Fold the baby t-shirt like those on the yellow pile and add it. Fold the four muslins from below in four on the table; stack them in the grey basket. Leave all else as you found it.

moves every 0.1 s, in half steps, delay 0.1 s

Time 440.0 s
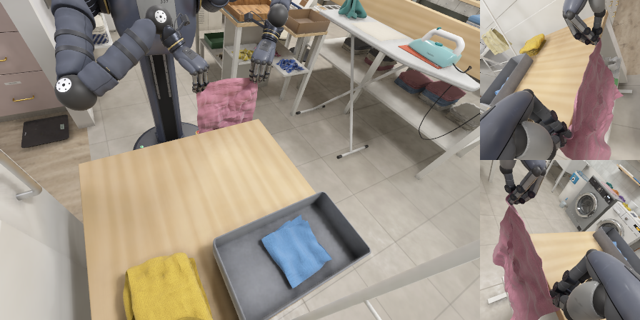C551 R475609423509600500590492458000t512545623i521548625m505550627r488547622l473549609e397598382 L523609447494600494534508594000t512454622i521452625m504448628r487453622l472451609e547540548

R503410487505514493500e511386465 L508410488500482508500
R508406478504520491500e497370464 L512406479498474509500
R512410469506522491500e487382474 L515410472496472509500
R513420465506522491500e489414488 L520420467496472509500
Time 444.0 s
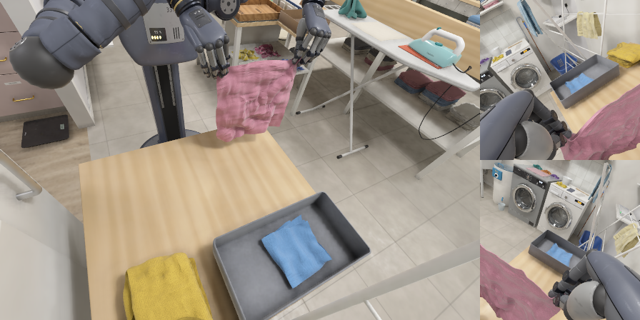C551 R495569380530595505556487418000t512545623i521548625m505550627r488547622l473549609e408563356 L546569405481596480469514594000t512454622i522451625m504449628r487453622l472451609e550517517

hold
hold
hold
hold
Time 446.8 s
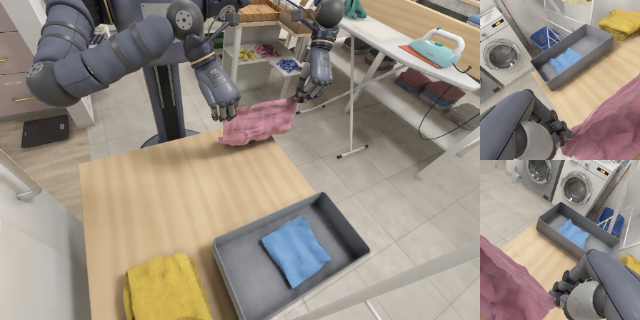C551 R501591367514596523561510421000t512546622i521548625m505551627r488547622l473549609e407576357 L552591393474596502474491596000t512453622i522451625m504449628r487453622l472451609e559519490

R522538448503498504500 L525538452506500501500
R522538450502500502500 L525540452
R521540453502500502500e511506504 L525542454502500500500
R521540453502500502500 L524542456502500500500
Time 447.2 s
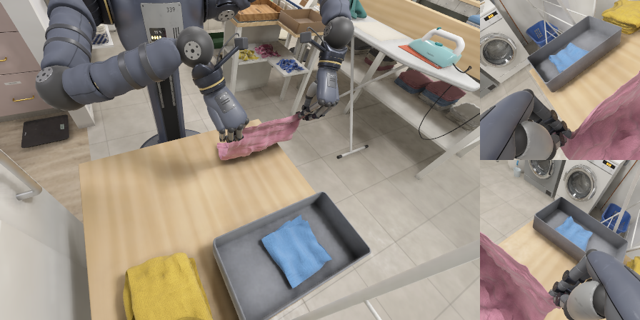C551 R507600356512596527562514423000t512546622i521548625m505551627r488547622l473549609e410579358 L558599381473596507475486596000t512453622i522451625m504449628r487453622l472451609e561523476

R521540453 L524542456504502499500
R519544455502500502500 L524544456
R519546455 L522546459502500500500
R520546457 L523548461
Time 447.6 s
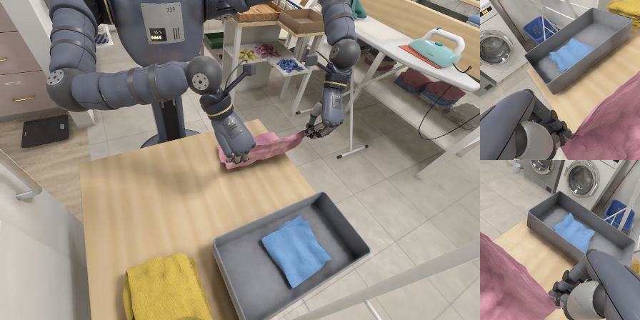C551 R511608346510595529562517423000t512547622i521548625m505551627r488547622l473549609e413580360 L562608372473596509476484596000t512453622i522451625m504449628r487453622l472451609e561530465

R519546461 L521548463
R512538469 L517540472e496530462
R508526478 L512528481e495518475
R501512487 L507514493
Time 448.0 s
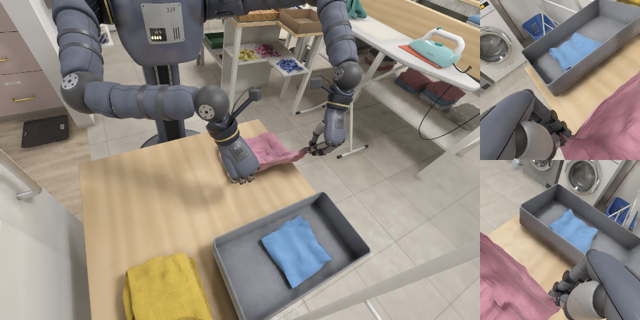C551 R515618339510595529562517424000t512547622i521548625m505551627r488547622l473549609e417583362 L566618364472596510476483596000t512453622i522451625m504449628r487453622l472451609e561538455

hold
hold
hold
R493496507493502497500 L498496511495498497500
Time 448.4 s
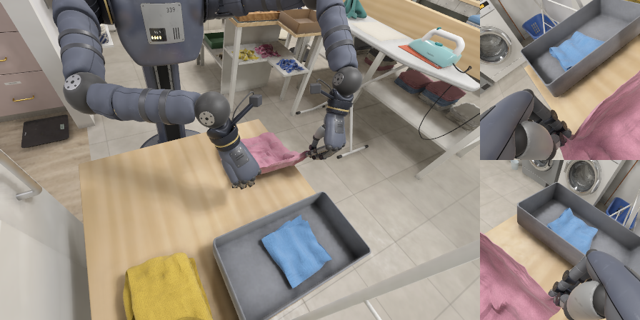C551 R516619338510595529562517423000t512547622i521548625m505551627r488547622l473549609e418583362 L567619363472596510476484596000t512453622i522451625m504449628r487453622l472451609e561539454

R488492521489504494500 L493490524491496494500
R479488537482506491500 L484488540482492490500
R473488548476508491500e451510488 L478488552477490486500
R470492553475508489500 L475494556475492489500
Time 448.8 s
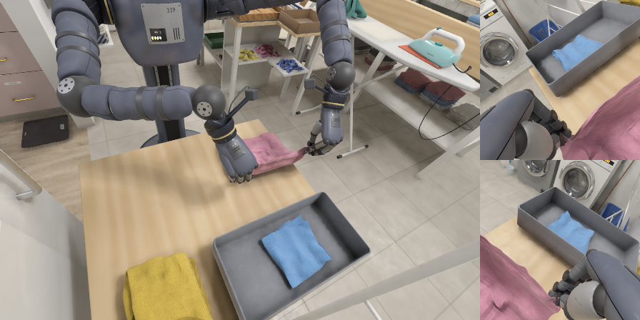C551 R514618341514597521561509421000t512546622i521548625m505551627r488547622l473549609e413586361 L565618367476597502473492596000t512453622i522451625m504449628r487453622l472451609e561533460

R470500553479508486500 L472500555478494492500
R470508551481506486500 L472508555478496494500e451426492
R471508549481506488500 L474508554478496494500e460444492
R477508539486504491500 L483508544482496493500e482472502
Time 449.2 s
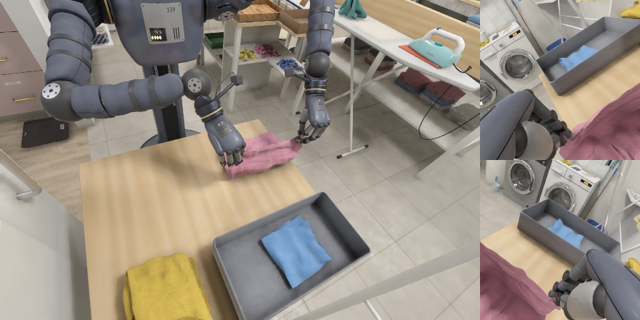C551 R508618352524597504556489418000t512546622i521548625m505551628r488547622l473549609e403590360 L559618377483597484469510594000t512453622i522451625m504449628r487453622l472451609e554518464

R488508529490502492500 L492508532489496494500e495490505
R495506515 L497508517e498498502
hold
L500500500500500500500
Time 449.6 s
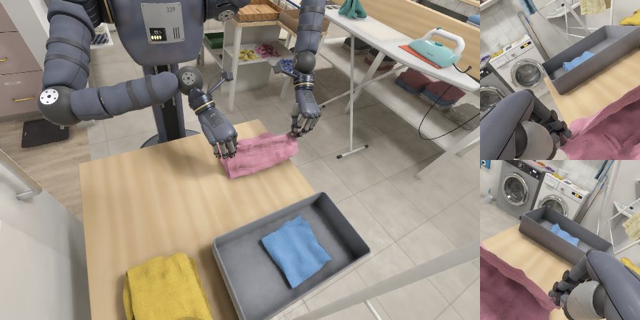C551 R505620359530595496553479418000t512546622i521548625m505551628r488547622l473549609e400594361 L557619384487596474467521592000t512453622i522451625m504449628r487453622l472451609e552514464

hold
hold
R497502505498500498500 L498504509498500498500
R493508514495500497500 L495510515495498497500e505502503
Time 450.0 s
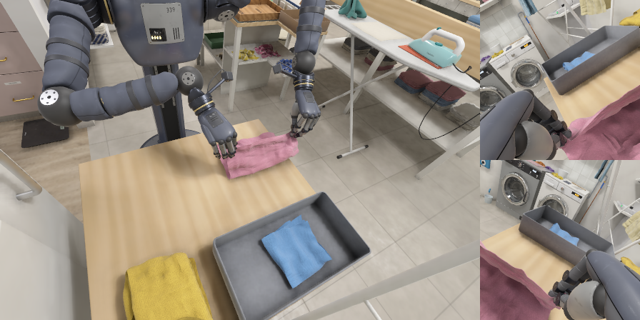C551 R505620358530595496553480418000t512546622i521548625m505551628r488547622l473549609e400594361 L557619384487596474467521592000t512453622i522451625m504449628r487453622l472451609e552514464

R488516523491500498500 L491516524493498495500e512510510
R488520529489502498500 L490520531491500494500e520518516
R488522533487502497500 L489524535490500492500e525526521
R486524531487500497500 L488526533490500492500e528532527
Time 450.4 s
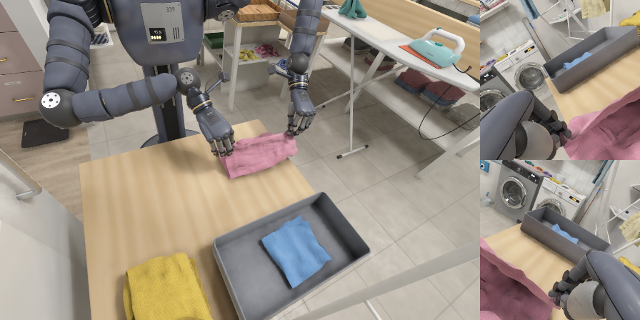C551 R503623363532594490552474419000t512546622i521548625m505551628r488547622l473549609e399597362 L555622388490594469467526591000t512453622i522451625m504449628r487453622l472451609e554516466

R484526530489500496500 L486528531489498494500e533540532
R483526528491502494500 L486526529489498496500
R486528529493502493500 L488528531491498498500
R485528528493502495500 L488528529491498498500
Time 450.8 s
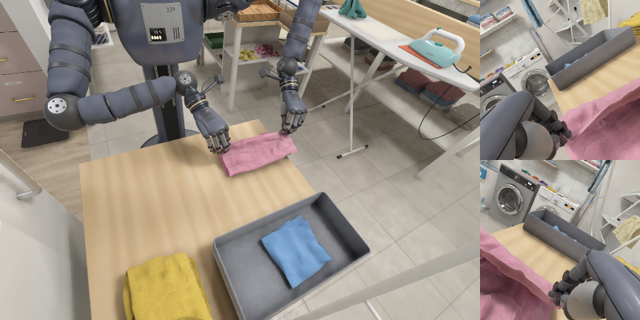C551 R501628369535592482550465421000t512546622i521548625m505551628r488547622l473549609e397602364 L552628395495592461468535588000t512454622i522451625m504449628r487453622l472451609e560523471

R486530523491502496500 L487532527491498498500
R488532521493502495500 L490532522491498498500
R491528516495502497500e494516509 L493528518493498497500
R494520509495500497500 L496520511496500499500
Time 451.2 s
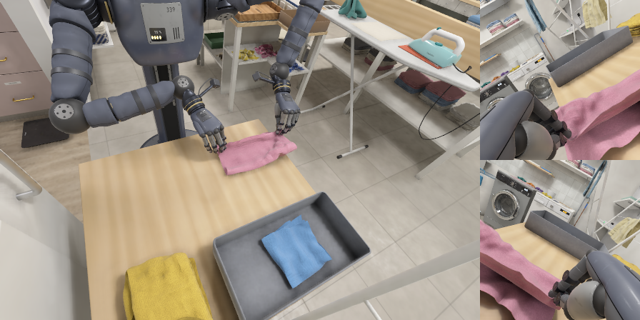C551 R498634374539589477548459422000t512547622i521547625m505552628r488547622l473549609e395608368 L549634400497590456467541585000t512454622i522451625m504449628r487453622l472451609e564532473

R496510503 L499510506496500499500
Rm500483490
Rt509533479 L500500500500500500500
hold
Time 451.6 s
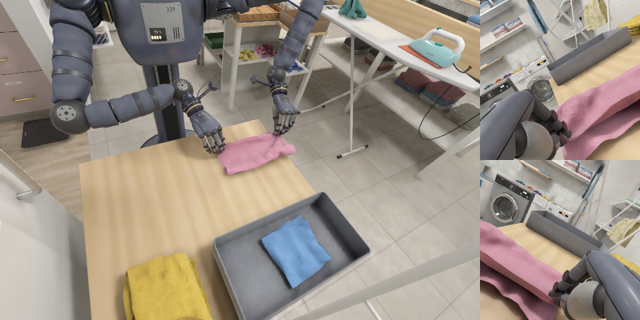C551 R497636376540588475547456423000t512547622i521547624m505552628r488547622l473549609e395609369 L549636402498588453467544584000t512454622i522451625m504449628r487453622l472451609e566535474

hold
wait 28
R496502501 L500502502
R495504503 L499504506
R495504505498502500500 L500504508498500498500
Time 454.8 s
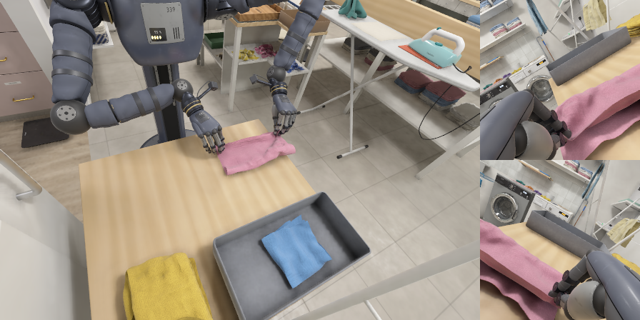C551 R497636376540588475547457423000t511547622i521547624m505553628r488547622l473549609e395610369 L548636402497588453467543584000t512454622i522451625m504449628r487453622l472451609e566535474

R495502505 L500502508
R495502505 L500504508
R497502505 L499504506
R496502503500500500500 L499502504500498500500
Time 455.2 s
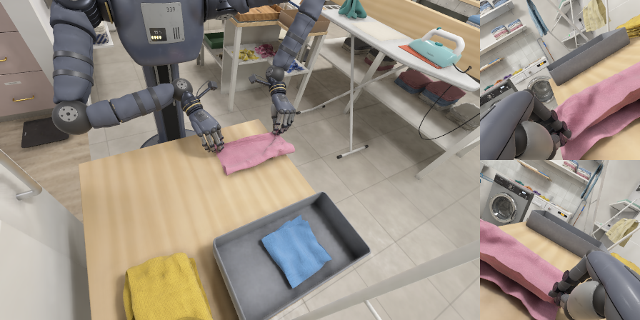C551 R496637378540588474546456423000t511547622i521547624m505553628r488547622l473549609e395611369 L548637403498588452468544584000t512454622i522451625m504449628r487453622l472451609e566536475

hold
hold
hold
R496502501t508529483i497482491m500485492r500502500l499502500 L503500504t507471483i497519490m501513492r500497500l500497500
R495502503t506510494i499498497m499499497r499508500l498508501 L502500508t505491495i499500499m500497498r500492500l498489501
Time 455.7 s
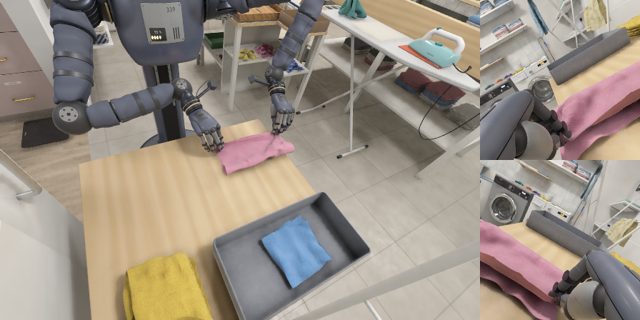C551 R496637378541587474546456423000t511547622i521547624m505553628r488547622l473549609e395611370 L547637404498588452467544583000t512454622i522451625m504449628r487453622l472451609e566537475

R493500504t504486501i501515501m499510498r499518500l498516501 L502500508t502518502i501483501m499486499r498474502l499477501
R491500504t504477503i500523502m500513499r500522501l500517500 L502500508t502529503i500477500m498479499r499476500l500479500
R493502504t505473504i499520500m501515498r501514500 L500500508t504531503i498480500m499483498r501484499l501487499
R495502505t502484502m500509499l501507499 L498500509t501515500i499487499r502494499l502492499
